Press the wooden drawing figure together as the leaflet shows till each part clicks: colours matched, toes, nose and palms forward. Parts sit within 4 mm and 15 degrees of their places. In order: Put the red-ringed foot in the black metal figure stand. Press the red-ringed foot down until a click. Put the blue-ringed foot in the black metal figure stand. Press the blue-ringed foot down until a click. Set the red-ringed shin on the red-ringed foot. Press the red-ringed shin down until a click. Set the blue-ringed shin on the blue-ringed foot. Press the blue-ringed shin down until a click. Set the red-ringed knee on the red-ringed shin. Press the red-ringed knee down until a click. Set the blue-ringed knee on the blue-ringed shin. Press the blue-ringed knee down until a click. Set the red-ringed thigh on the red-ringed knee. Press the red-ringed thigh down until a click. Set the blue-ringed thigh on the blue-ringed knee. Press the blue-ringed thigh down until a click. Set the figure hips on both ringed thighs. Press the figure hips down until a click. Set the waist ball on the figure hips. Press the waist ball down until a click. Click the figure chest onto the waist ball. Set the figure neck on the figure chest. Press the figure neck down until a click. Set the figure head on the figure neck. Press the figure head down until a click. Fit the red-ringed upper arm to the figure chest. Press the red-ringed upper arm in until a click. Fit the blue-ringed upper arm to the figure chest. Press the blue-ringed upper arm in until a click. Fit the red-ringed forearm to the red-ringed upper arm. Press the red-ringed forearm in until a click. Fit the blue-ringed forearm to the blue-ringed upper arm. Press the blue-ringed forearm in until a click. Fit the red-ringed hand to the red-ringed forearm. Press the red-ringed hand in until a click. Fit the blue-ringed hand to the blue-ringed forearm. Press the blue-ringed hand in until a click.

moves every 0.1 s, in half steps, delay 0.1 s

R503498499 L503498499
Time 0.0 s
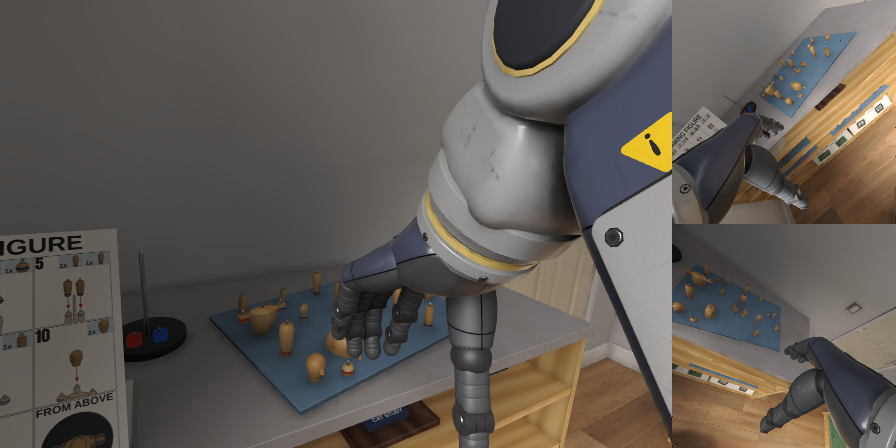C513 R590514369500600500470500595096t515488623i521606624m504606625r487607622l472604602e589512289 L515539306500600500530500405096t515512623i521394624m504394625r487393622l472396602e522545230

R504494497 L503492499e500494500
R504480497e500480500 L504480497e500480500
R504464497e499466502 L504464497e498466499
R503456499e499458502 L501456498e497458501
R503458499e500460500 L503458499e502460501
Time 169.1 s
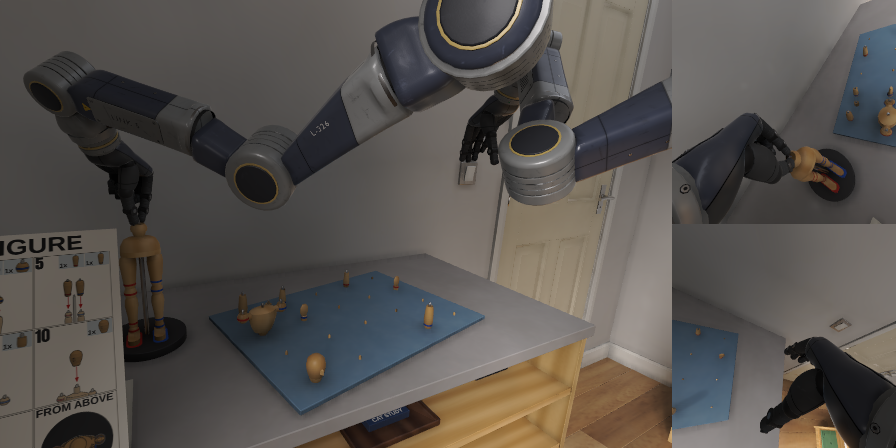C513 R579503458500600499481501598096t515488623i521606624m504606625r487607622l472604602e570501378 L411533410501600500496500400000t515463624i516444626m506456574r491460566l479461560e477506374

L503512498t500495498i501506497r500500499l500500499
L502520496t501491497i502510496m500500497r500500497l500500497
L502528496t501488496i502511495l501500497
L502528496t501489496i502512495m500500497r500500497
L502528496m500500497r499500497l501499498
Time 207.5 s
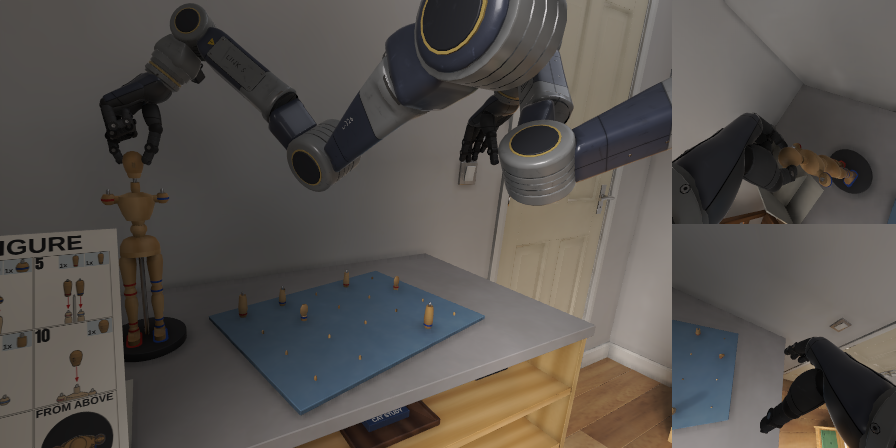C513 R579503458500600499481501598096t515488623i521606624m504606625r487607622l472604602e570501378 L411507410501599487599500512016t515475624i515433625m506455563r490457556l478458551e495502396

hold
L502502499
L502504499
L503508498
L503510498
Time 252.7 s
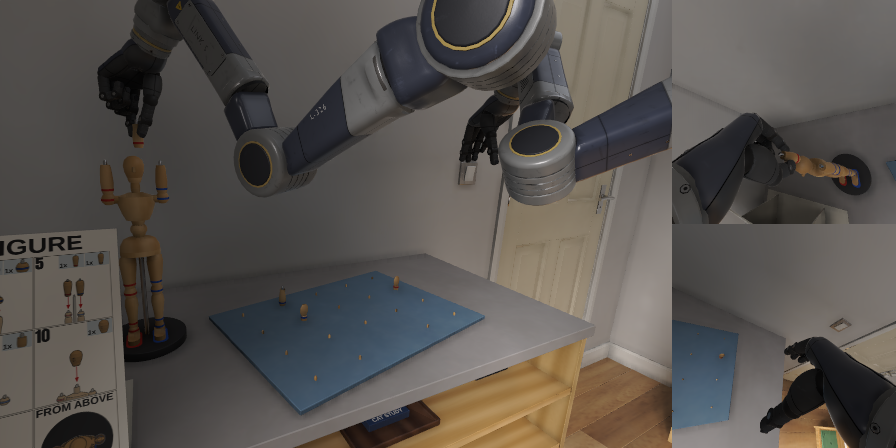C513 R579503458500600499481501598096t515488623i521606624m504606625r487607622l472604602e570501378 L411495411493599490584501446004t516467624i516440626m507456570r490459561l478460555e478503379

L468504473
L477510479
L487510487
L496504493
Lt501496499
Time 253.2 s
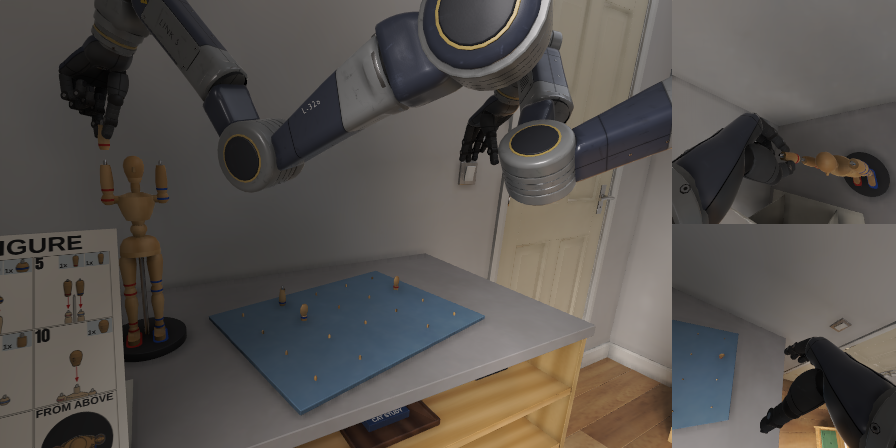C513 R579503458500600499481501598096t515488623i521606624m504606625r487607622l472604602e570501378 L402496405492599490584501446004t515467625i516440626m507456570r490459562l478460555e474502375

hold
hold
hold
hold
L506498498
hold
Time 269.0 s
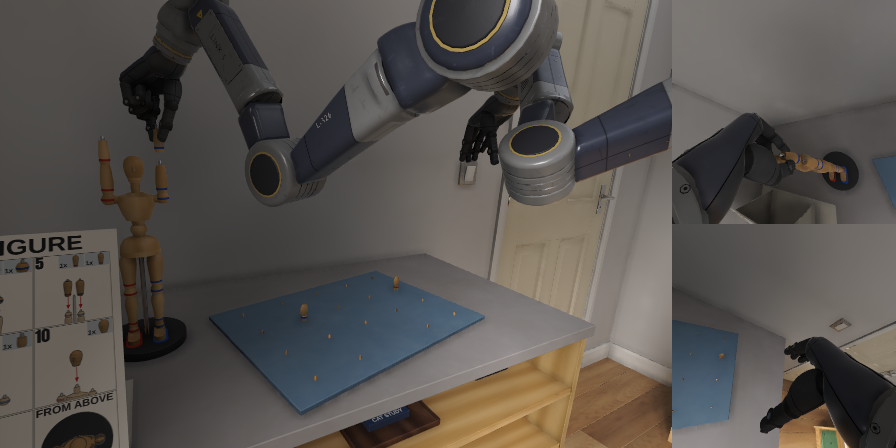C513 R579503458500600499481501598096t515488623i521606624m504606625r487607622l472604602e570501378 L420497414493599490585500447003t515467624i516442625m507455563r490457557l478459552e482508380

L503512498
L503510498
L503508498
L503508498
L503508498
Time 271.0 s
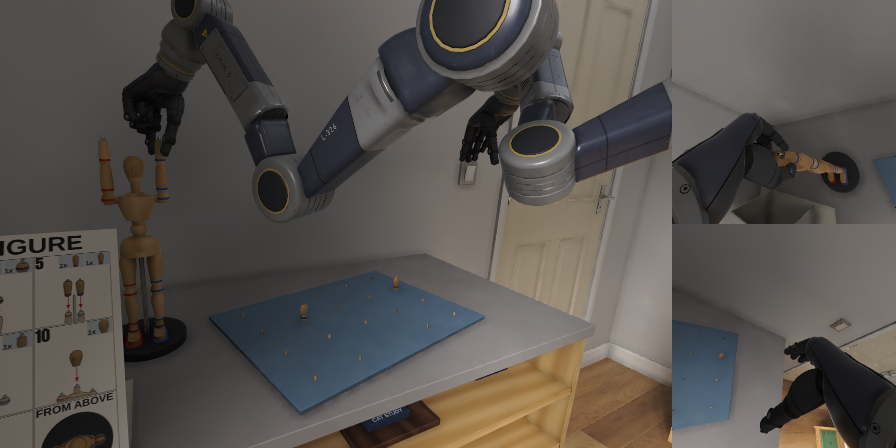C513 R579503458500600499481501598096t515488623i521606624m504606625r487607622l472604602e570501378 L420503414492599491585502447011t515471624i516435626m506456570r490459562l479461556e485512379

L504454500496500498500m500500502r500500502l500500502
L506466498498500497500m500500502l501500502
hold
Lm500500502r500501501
Lt500497500i500505500
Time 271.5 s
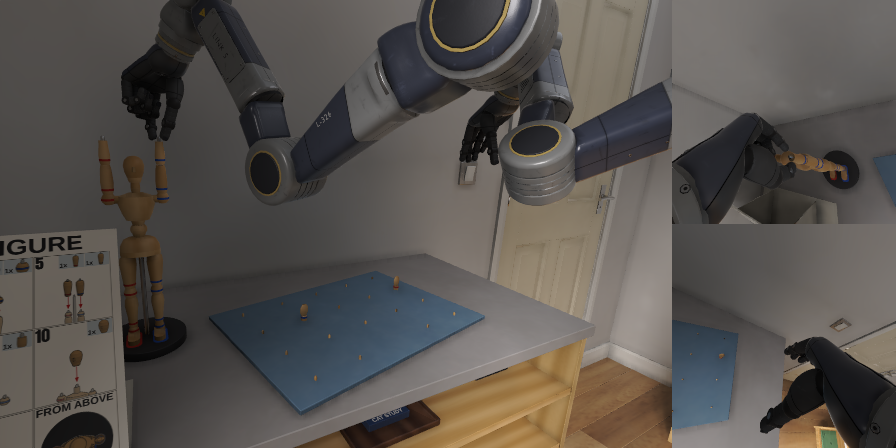C513 R579503458500600499481501598096t515488623i521606624m504606625r487607622l472604602e570501378 L420496414493599489585500447009t515471624i516436626m506457573r490459565l479461560e482507381

Lt500496500
Lt500496500
Lt500499500i501504499
Lt500495499i501507498m500500498r500500499l500500499
Lt500499500i500501500m500500499r499500500
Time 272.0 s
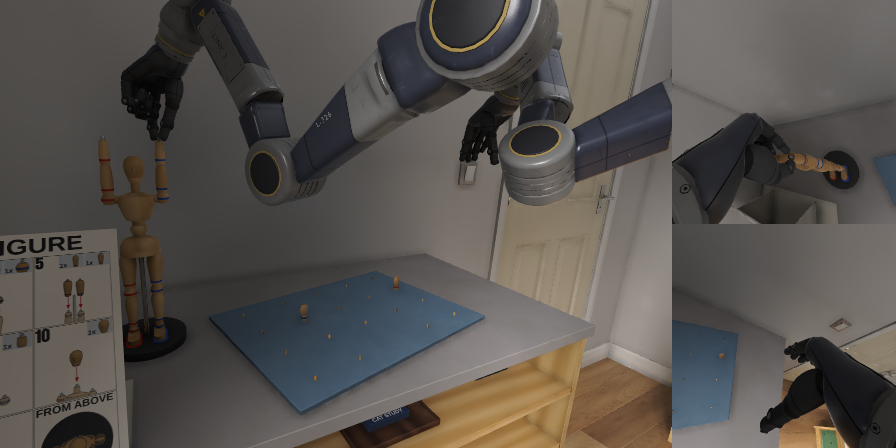C513 R579503458500600499481501598096t515488623i521606624m504606625r487607622l472604602e570501378 L420496414493599489585500447001t515466624i516444625m506457574r490460566l479461560e482507381

L503500498t500496499i500504499m500500499r500500499
L503504498t500497501i500502501m500500501r500500501l500500501
L503506498
L504506500t500501500i500499500
L504508500t500496498i501505497m500500499r500500499l500500499
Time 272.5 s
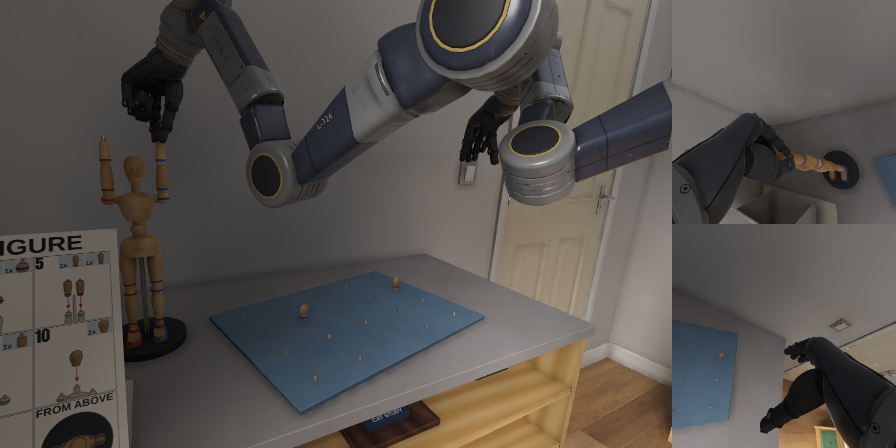C513 R579503458500600499481501598096t515488623i521606624m504606625r487607622l472604602e570501378 L420497414493599489585500447000t515464625i516445626m506457574r490460566l479461560e482508381

L506516498t501492496i502509496m500500497r500500497l501500497
L509522499t501492497i501507497
L506522498t501493498i501506498m500500497r500500497l501499497
Lt501492498i501506498m500500497r500500497l501500497
Lt501491498i501508498m500500497r500500497
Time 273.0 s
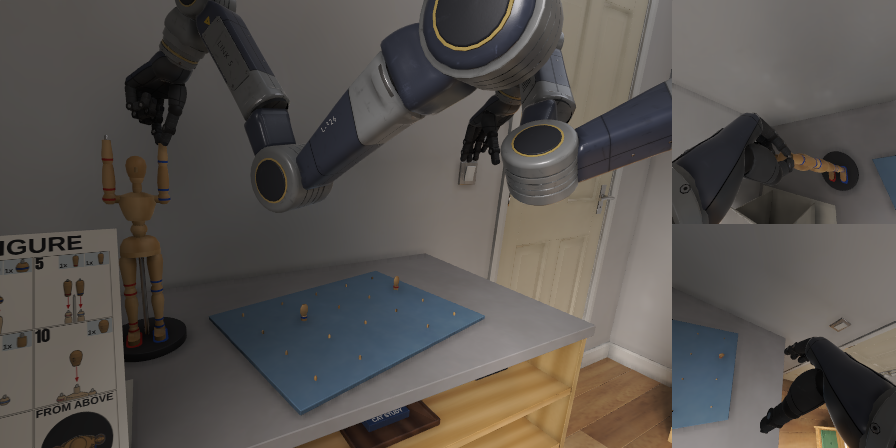C513 R580503458500600500481500598096t515488623i521606624m504606625r487607622l472604602e570501378 L421498415492599490585502447000t515463624i516446624m506457571r490460562l479461556e483510380

Lt501490497i501509497m500500497r500500497l500500498
L502516499t501493498i501507498
L499506498t500498499i500502499m500500501r500500501l500500501
L497494495t500501500i500499500
L500488496t500502500i500498500
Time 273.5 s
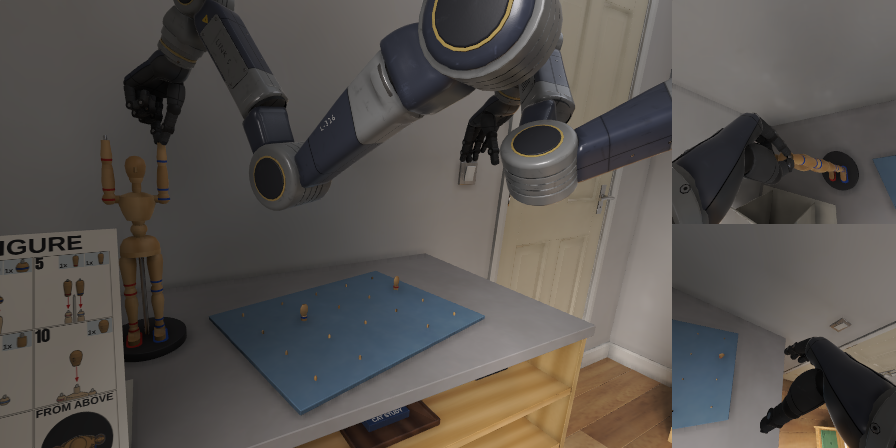C513 R579503458500600499481501598096t515488623i521606624m504606625r487607622l472604602e570501378 L420498414493599489585500447000t515464624i516446625m507456569r490460561l479461555e482508381

L503482498
L513474506
L521474515i499497500m500500502r500500502l500500501
L534488524i499496500l500500502
L546504528t500504501i499493501m500500502r500499503
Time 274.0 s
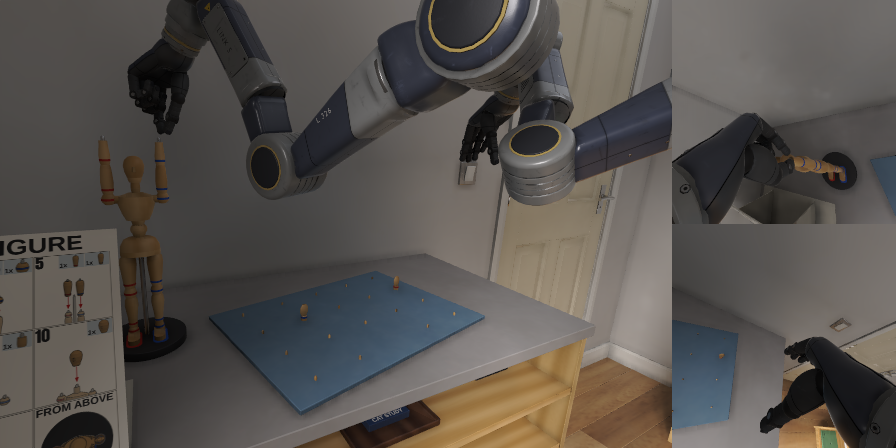C513 R579503458500600500481500598096t515488623i521606624m504606625r487607622l472604602e570501378 L424493418493599489585500447001t515465624i516443625m507456571r490460563l479461556e483506383

L555518531502502499500t500506501i499492501m500500502r500500502l500500502
L564526533502504499500m500500502r500500502l500500502
L572534535502506499500m500500502r500500502
L578538538502506499500
L582542540502504499500e543538497
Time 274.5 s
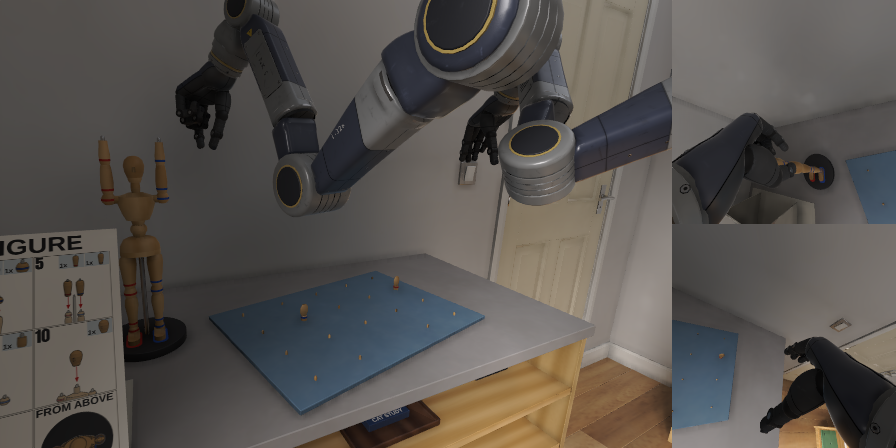C513 R579503458500600499481501598096t515488623i521606624m504606625r487607622l472604602e570501378 L440501427494599491583500444010t515471625i515435626m507456574r490460566l478461559e491512385

L583546542502506499500
L583550542503508498500
L585550541502506496500
L585550541501506497500
L584550539502508499500
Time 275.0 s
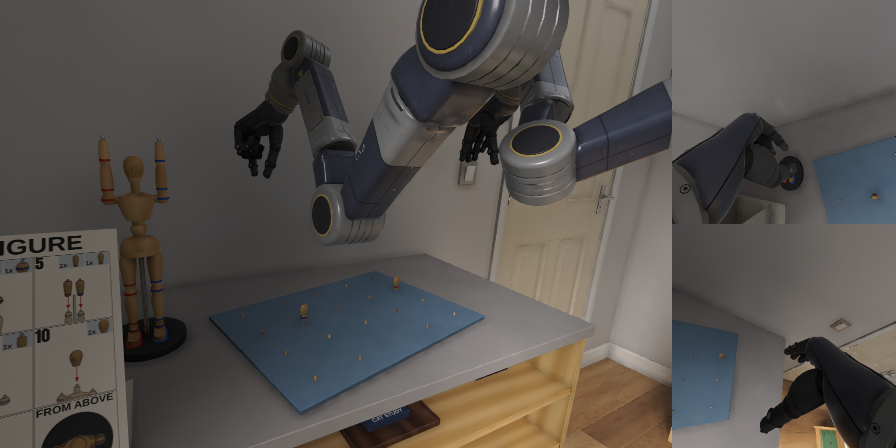C513 R579503458500600499481501598096t515488623i521606624m504606625r487607622l472604602e570501378 L463514439495600493579500439010t515471625i515435626m507456574r490460566l478461559e504523384

L584552539503508498500
L584552539503508498500
L584552539503506498500
L582552540503506498500
L581554538502508496500
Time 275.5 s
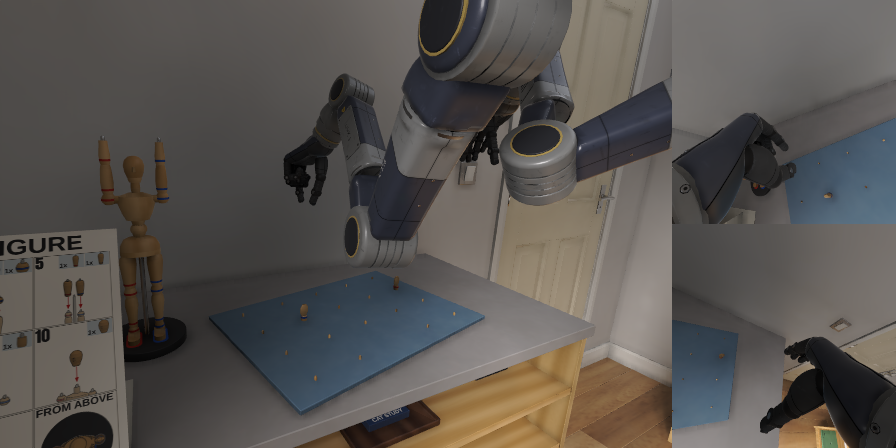C513 R579503458500600499481501598096t515488623i521606624m504606625r487607622l472604602e570501378 L486530451496600495575500434010t515471625i515435626m507456574r490460566l478461559e516531380

L581554538501508497500
L581554538502508499500
L581556538503508498500
L581556538503506498500
L581556538503506498500
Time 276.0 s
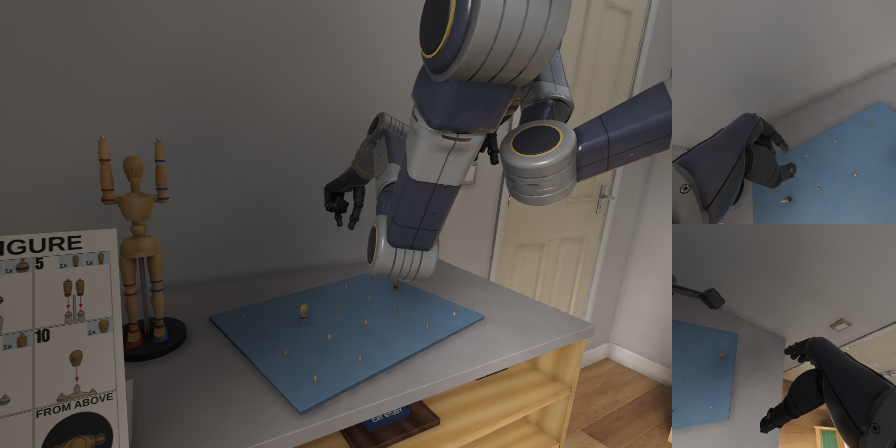C513 R579503458500600499481501598096t515488623i521606624m504606625r487607622l472604602e570501378 L508546462498600497570500429010t515471625i515435626m507456574r490460566l478461559e524534377

L580556537503508498500
L577556536503506498500
L571554533503506498500
L566550529
L559546526502504499500
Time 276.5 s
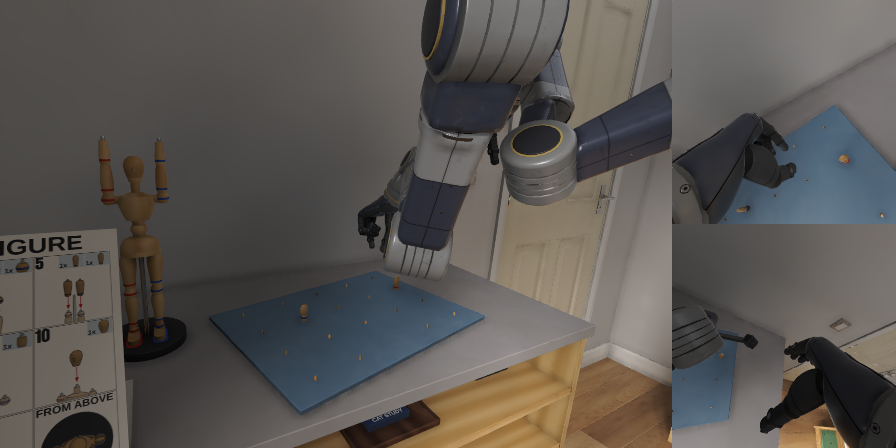C513 R579503458500600499481501598096t515488623i521606624m504606625r487607622l472604602e570501378 L529562473499600499566500425010t515471625i515435626m507456574r490460566l478461559e530534379

L550540523502504499500
L542536518
L533532515502502499500
L525530510
L518524505
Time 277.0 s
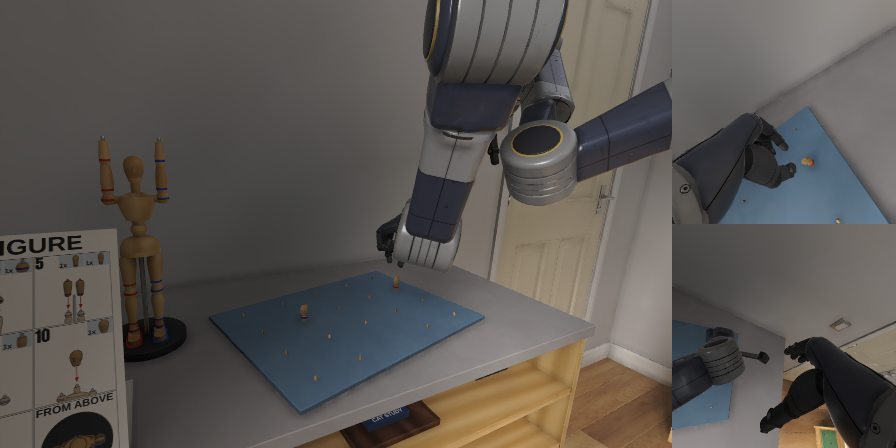C513 R580503458500600499481501598096t515488623i521606624m504606625r487607622l472604602e570501378 L541573479500600499564500423010t515471625i515435626m507456574r490460566l478461559e534531383

L508512502
L502502499
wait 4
L499500498
hold
hold
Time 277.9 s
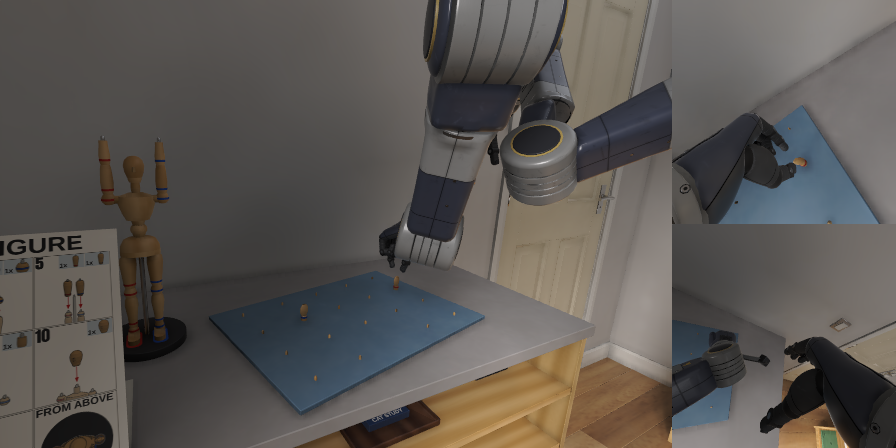C513 R579503458500600499481501598096t515488623i521606624m504606625r487607622l472604602e570501378 L542576480500600500564500423010t515471625i515435626m507456574r490460566l478461559e535530383

hold
L502514496
L504530495
L503536498
L502532499
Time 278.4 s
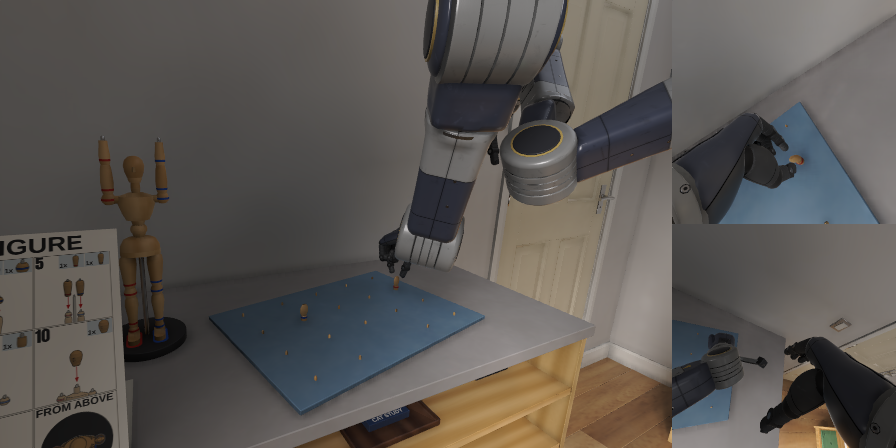C513 R579503458500600499481501598096t515488623i521606624m504606625r487607622l472604602e570501378 L543581479500600500564500423010t515471625i515435626m507456574r490460566l478461559e536531383

L501522497
L501512497
L502504499
L502500499
hold
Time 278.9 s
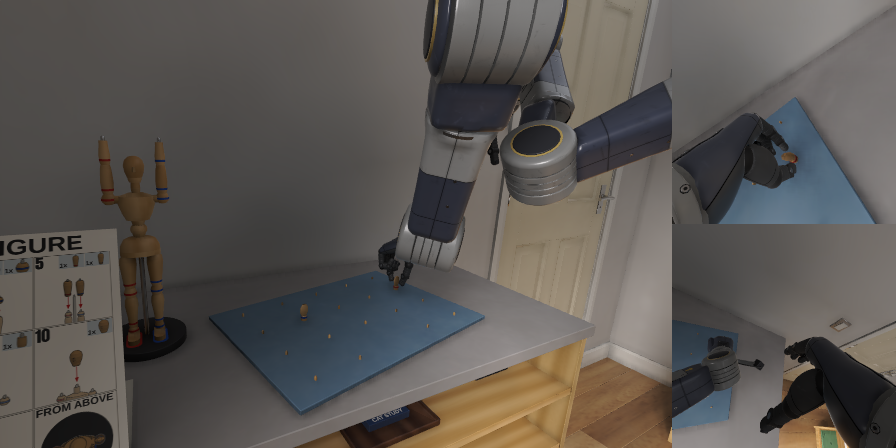C513 R579503458500600499481501598096t515488623i521606624m504606625r487607622l472604602e570501378 L543585479500600500564500423010t515471625i515435626m507456574r490460566l478461559e536531383

L501498497t500496500i500504500
Lt501494499i501505499r500500499
Lt500497500i500504500r499500500
Lt500499500i500501500
Lt500497500i500503500
Lt500495500i501505500
Lt500495500i501505500
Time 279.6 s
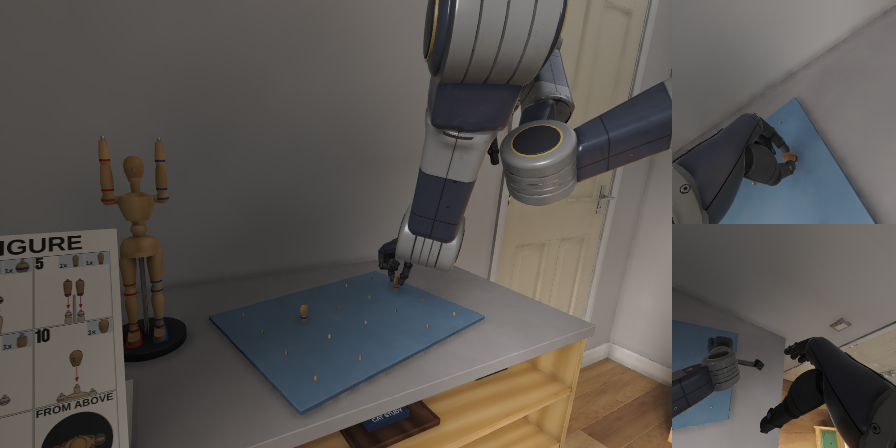C513 R579503458500600499481501598096t515488623i521606624m504606625r487607622l472604602e570501378 L543585479500600500564500423002t515466625i516441625m507456574r490460566l478461559e536531383

Lt500495500i501505500
Lt500497499i500504499
Lt501493497i501508497m500500498r500500498l501500499
Lt501489495i502512495m500500497r500500497l501500497
Lt501488496m500500497
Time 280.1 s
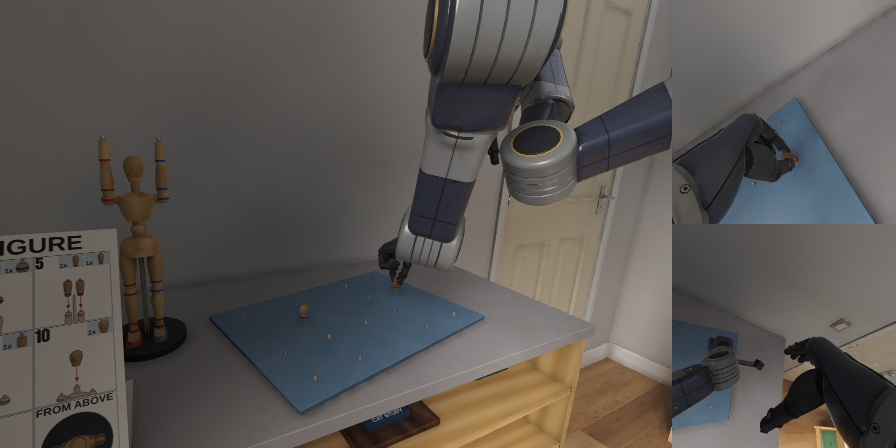C513 R579503458500600499481501598096t515488623i521606624m504606625r487607622l472604602e570501378 L543585479500600500564500423000t515463625i516444626m507456573r490460565l479461559e536531383

Lt501488496m500500497r500500497l501500497
Lm500500497r500500497
Lm500500497l501499498
Lm500500497r500499497l500500498
hold
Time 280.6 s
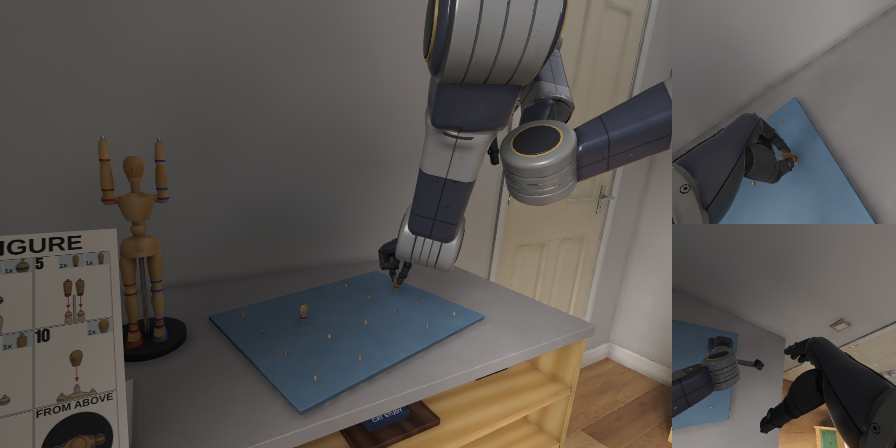C513 R579503458500600499481501598096t515488623i521606624m504606625r487607622l472604602e570501378 L543585479500600500564500423000t515463624i516444625m507456568r490460561l479460555e536531383

L501496497t501490497i501510497m500500497r500499497l500500498
L501484497t501492498i501508498m500500497
L500472496t501493498i501506498r500499498l500499499
L495462492500502500500t501494498r500498499l500499500
L489454486t501495498i501505498m500500501r500499501
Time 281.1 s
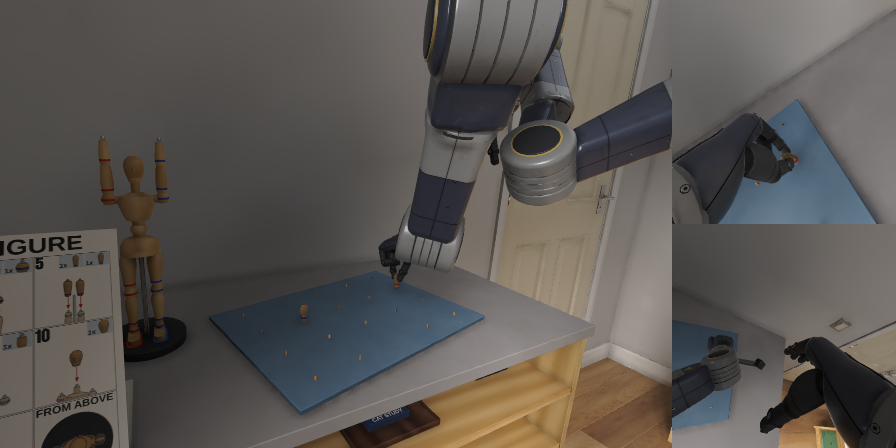C513 R579503458500600499481501598096t515488623i521606624m504606625r487607622l472604602e570501378 L543581479500600500563500423000t515463624i516444626m507456564r490459557l478460552e535531382

L479450478t501495499i500504499m500500502l500500501
L472446471500502500500m500500503r500501502l501500502
L461442465t501496499r500501502
L453438463500502500500m500500502
L444436460500502500500r500500502l500500501e475510483
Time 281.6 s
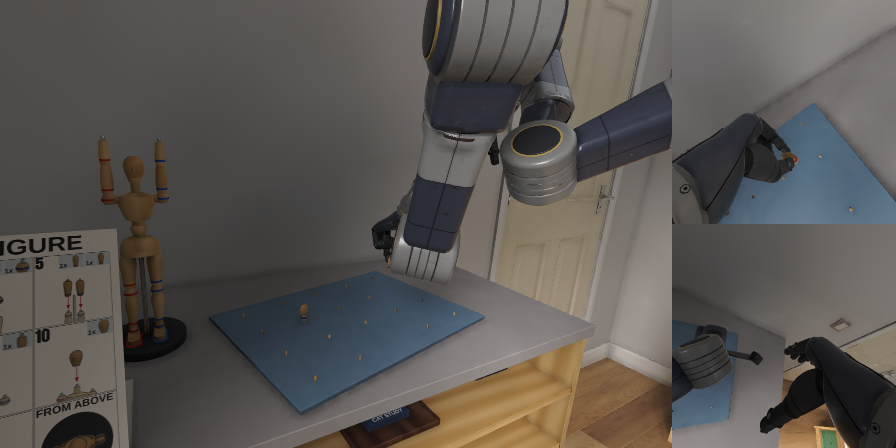C513 R579503458500600499481501598096t515488623i521606624m504606625r487607622l472604602e570501378 L534566472500600500562500422000t515463624i516443626m507456567r490459560l479459554e531535376

L437434460500502500500m500500502
L432432460500504500500l500501501
L429434460498504501500
L425434460
L423436461500502500500
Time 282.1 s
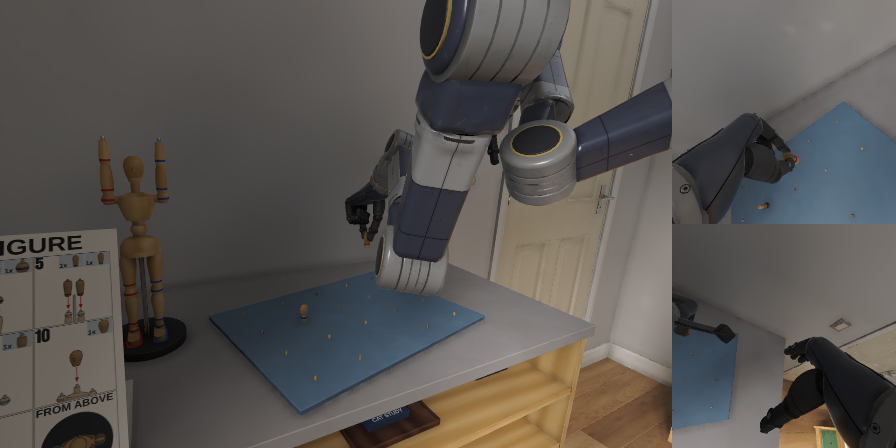C513 R579503458500600499481501598096t515488623i521606624m504606625r487607622l472604602e570501378 L517549462500600501560500420000t515463624i516443626m507456569r490459561l478460555e526537372

L424436463500504500500
L424438463498504501500
L423440461498504501500
L422440459
L422440459500502500500
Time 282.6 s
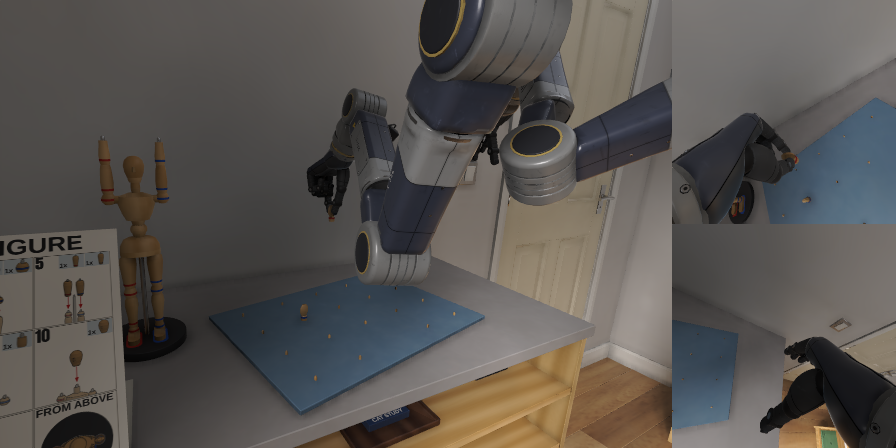C513 R579503458500600499481501598096t515488623i521606624m504606625r487607622l472604602e570501378 L493531451500600500557500418000t515463624i516443626m507456569r490459561l478460555e517534376

L422442459501504502500
L423442457501504502500
L423444454
L423446454500502500500
L423446454500504500500
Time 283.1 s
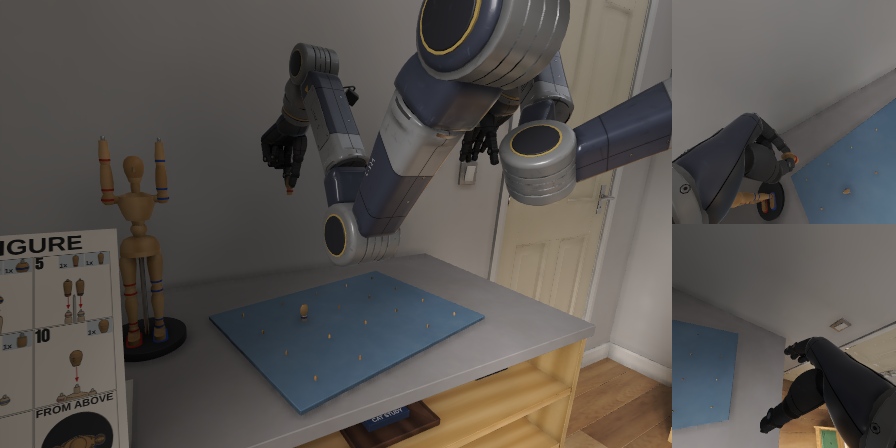C513 R579503458500600499481501598096t515488623i521606624m504606625r487607622l472604602e570501378 L470515439500600501555501416000t515463624i516443626m507456569r490459561l478460555e505526380

L424446451
L423448449498502501500
L423448449
L421450450501502502500
L421452450
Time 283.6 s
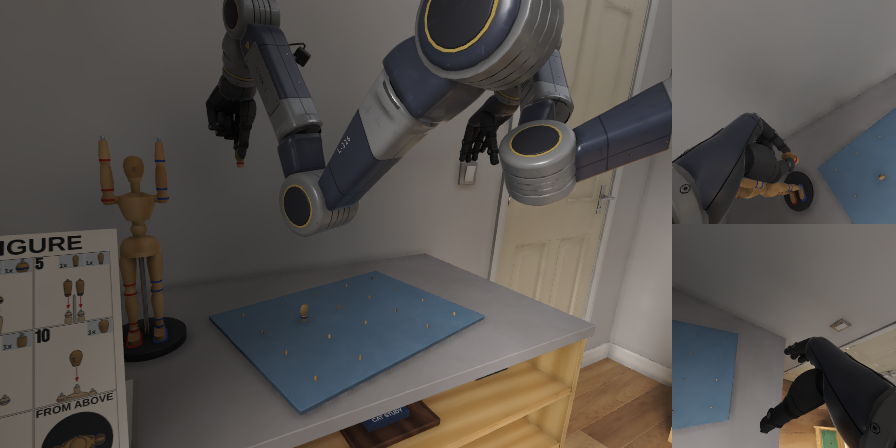C513 R579503458500600499481501598096t515488623i521606624m504606625r487607622l472604602e570501378 L448501426499600501552501415000t515463624i516443626m507456569r490459561l478460555e489514381

L421452450
L420456452500500500500
L419460454
L420464460t500497499r500500501
L426470466
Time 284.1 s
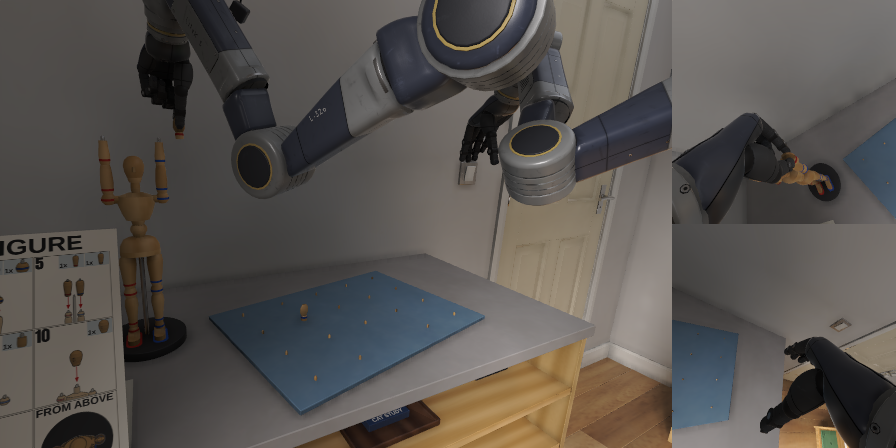C513 R579503458500600499481501598096t515488623i521606624m504606625r487607622l472604602e570501378 L424489413500600501552501414000t515463624i516443626m507456569r490459561l478460555e474499377

L432478472
L439484475
L447492479
L456500483
L467506485
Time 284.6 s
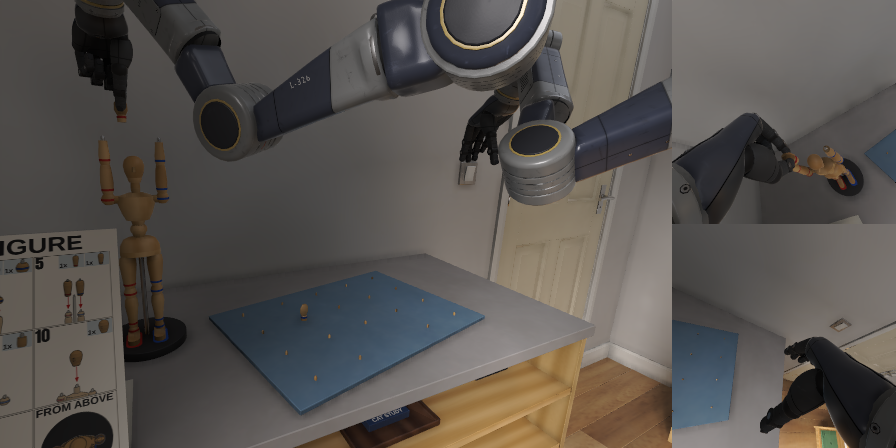C513 R579503458500600499481501598096t515488623i521606624m504606625r487607622l472604602e570501378 L406485407500600501552501414000t515464624i516444626m507456569r490459562l478460555e467489371

L476510489
L487506491
hold
hold
hold
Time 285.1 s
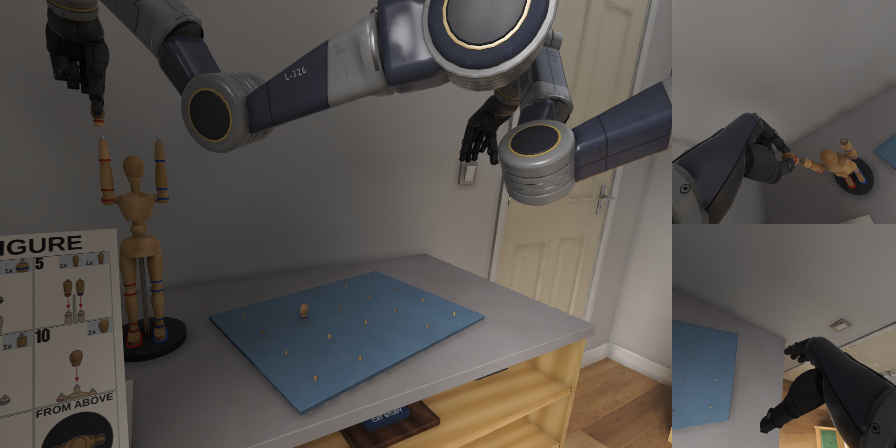C513 R579503458500600499481501598096t515488623i521606624m504606625r487607622l472604602e570501378 L401487405500600501552501415000t515464624i516444626m507456569r490459562l478460555e466488369

hold
hold
L504498500
L506498498
hold
hold
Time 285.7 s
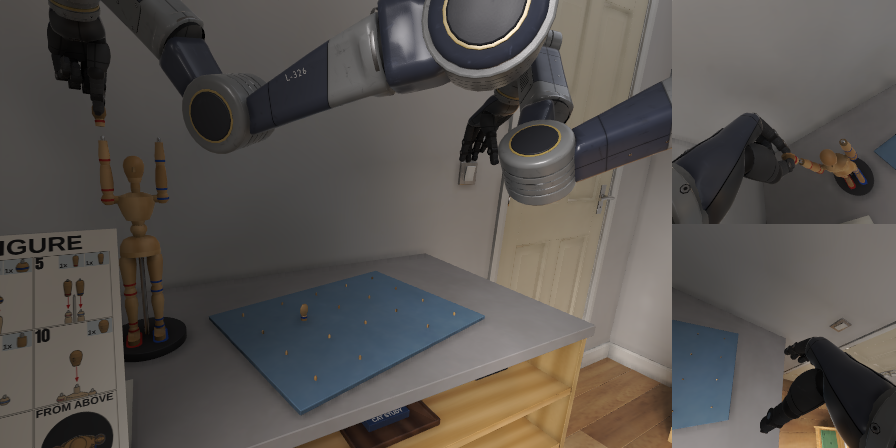C513 R579503458500600499481501598096t515488623i521606624m504606625r487607622l472604602e570501378 L401487405499600501552501415000t515464624i516444626m507456569r490459562l478460555e466489370

hold
Lt501492498i501507497
Lt501488497i502511496m500500498r500500498l500499499
Li502511496m500500497r500500497l501499498
Lt501488496l501499498
Lm500500497r500499497l500499498
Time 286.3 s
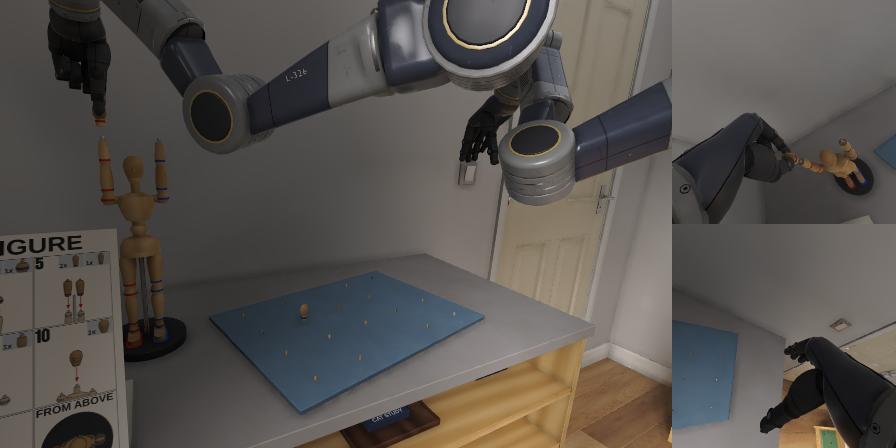C513 R579503458500600499481501598096t515488623i521606624m504606625r487607622l472604602e570501378 L401487405499600501552501415000t515463624i516444625m507456567r490459560l478460554e466489370

Lm500500497l500500498
hold
L503504498503502501500i502512496m500499498r499499498l500499499
L505512497504502502500
L503514498504502502500
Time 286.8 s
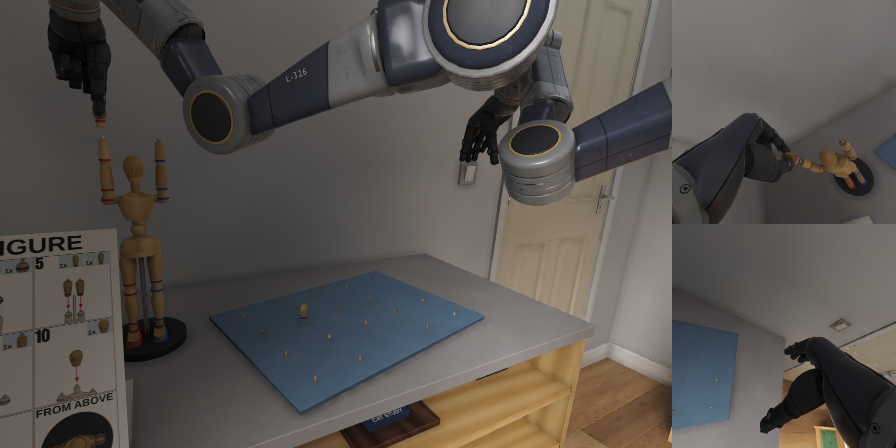C513 R579503458500600499481501598096t515488623i521606624m504606625r487607622l472604602e570501378 L401488405499600502551502414000t515462624i516444626m507455563r490457557l478459551e467491369

L504514500
L503510498
L503508498
L503508498
L503508498
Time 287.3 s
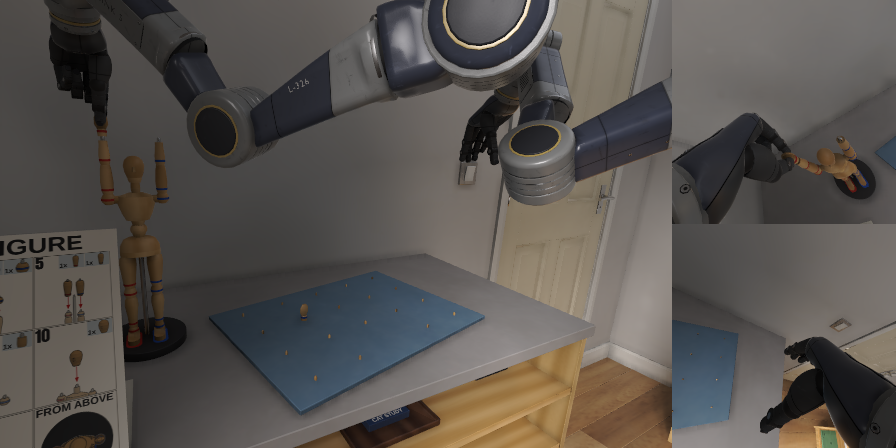C513 R579503458500600499481501598096t515488623i521606624m504606625r487607622l472604602e570501378 L401491405498600504551504414000t515462624i516444626m507455563r490457556l478458551e467493369

L503504498
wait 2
Lt501495499i501506498
Lt501500500i500501500
Lt500501500i500498500
Lt500502500i500497500
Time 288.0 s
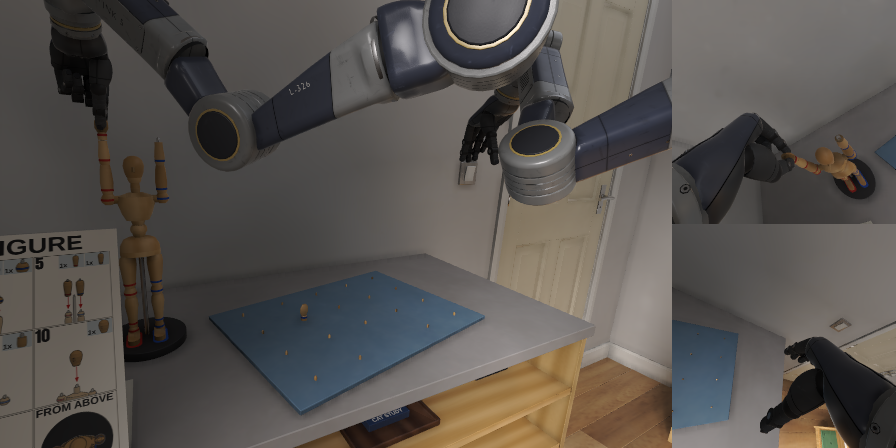C513 R579503458500600499481501598096t515488623i521606624m504606625r487607622l472604602e570501378 L401492405498600504551504414000t515463625i516443626m507455563r490457556l478458551e468494369

L503500498t500503500i500496500
Lt500505500i499495500m500500502r500501502l500501501
Lm500502506r500502504l501502505
Lm500501504r500501503l500501503
Lm499501506r500501506l501502503
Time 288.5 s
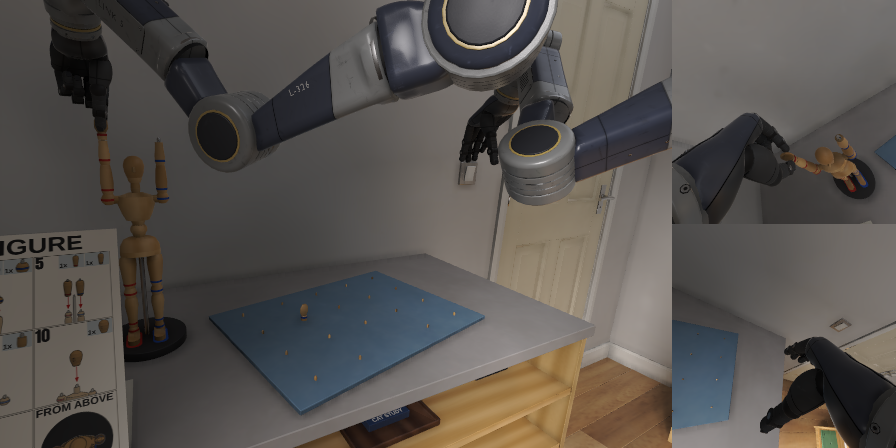C513 R579503458500600499481501598096t515488623i521606624m504606625r487607622l472604602e570501378 L401493405499600503551504414007t515468625i516438626m507456565r490458558l478459553e468494369

Lm499500505l501502503
L502488499497500499500t500499500i500502500m500500505r500501505
L502472499493500497500m500500502r500500502
L501468497t500496499i500505499m500500502r500500501l500499502
L503476498t500498500i500502500r500500501l500500501
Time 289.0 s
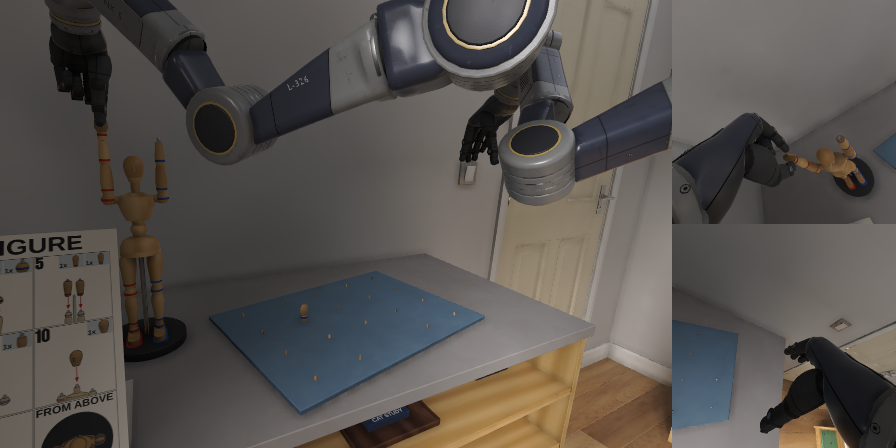C513 R579503458500600499481501598096t515488623i521606624m504606625r487607622l472604602e570501378 L401489405500600500551500414006t515468625i516438626m506457573r490460565l479462558e466489369

L503484498500500500500l500500501
Li500499500l500500501
L503498498
hold
Lt500494500i500505500
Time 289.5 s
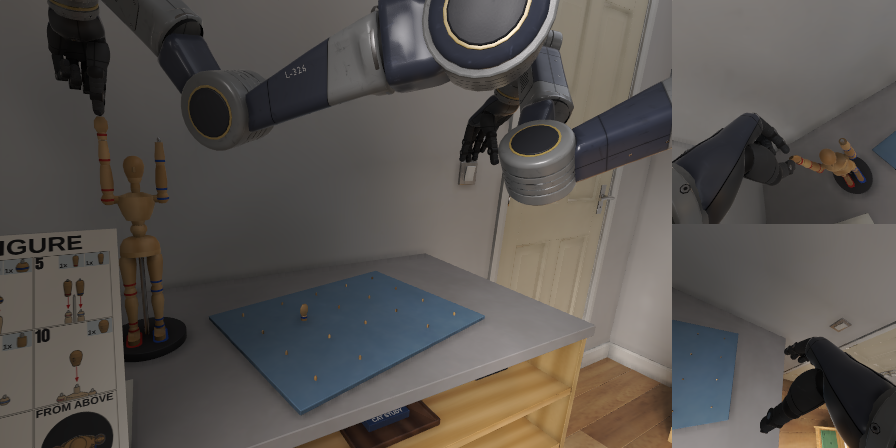C513 R579503458500600499481501598096t515488623i521606624m504606625r487607622l472604602e570501378 L401487405500600500551500414003t515467625i516440626m506457574r490460566l478461560e466488369

hold
Lt500494500i501505500
Lt500495500i501506500
Lt500498499i500503499
Lt501493498i501508498m500500499r500500499l501499499
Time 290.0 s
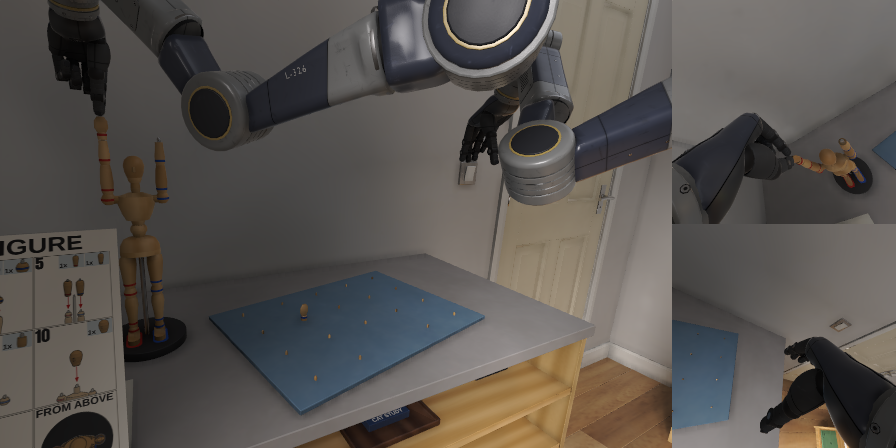C513 R579503458500600499481501598096t515488623i521606624m504606625r487607622l472604602e570501378 L401487405500600500551500414000t515460625i517446626m506456574r490460566l478461560e466488369

L503500498t501488496i502512496m500500497r500500497l501499497
L503506498t501491497i502509497
L503510498t501496499i501504499m500500497r500500497l501500497
L501508497t500496499m500500497r500500497l500500498
L500514496t501492498i501508497m500500497
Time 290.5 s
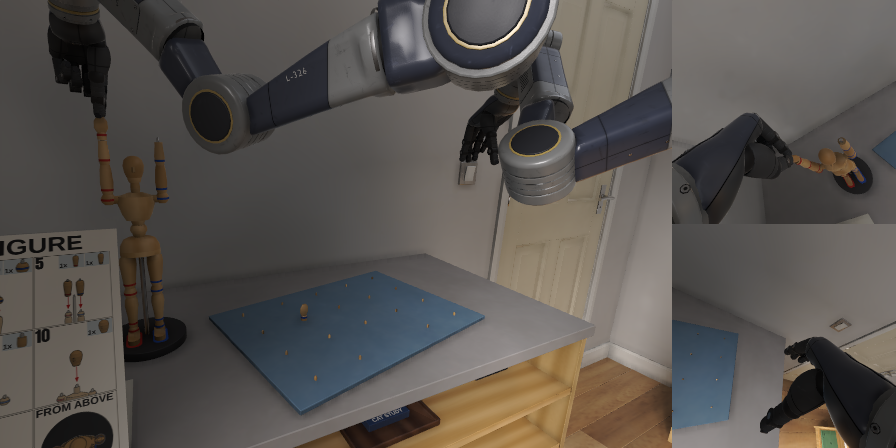C513 R579503458500600499481501598096t515488623i521606624m504606625r487607622l472604602e570501378 L401488405500600500551501414000t515458624i517448626m506456570r490460563l479460556e466489369

L500522496r500499498l500499499
L498526497m500500498l500499499
hold
hold
hold
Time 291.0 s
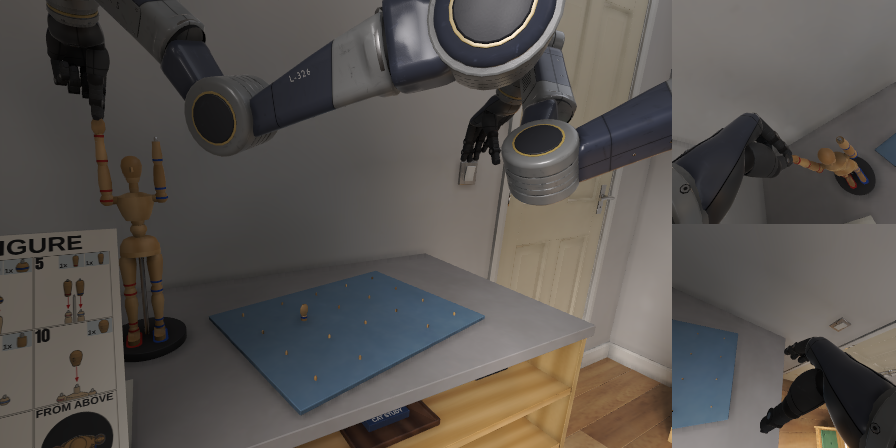C513 R580503458500600500481500598096t515488623i521606624m504606625r487607622l472604602e570501378 L401489404499600501551502414000t514457624i517448625m506456567r490459560l478459554e466490369

L503510501
L507496503
L506490501
L506486498
L514476500
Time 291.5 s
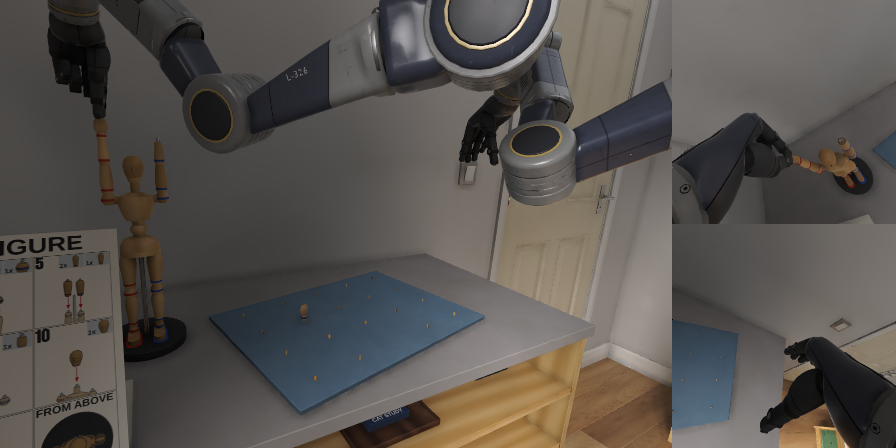C513 R579503458500600499481501598096t515488623i521606624m504606625r487607622l472604602e570501378 L401488405500600500551500414000t514458625i517448626m506456567r490459560l478459554e466488369

L526470507t502491497i501509497r500499499l501500499
L541480512t502490496i501510496m500499499r500499498
L551496517m500499498l500500499
L559514522t502495498i501505498m500500501r500500501l500500501
L562526522t502506500i500494500m500501505
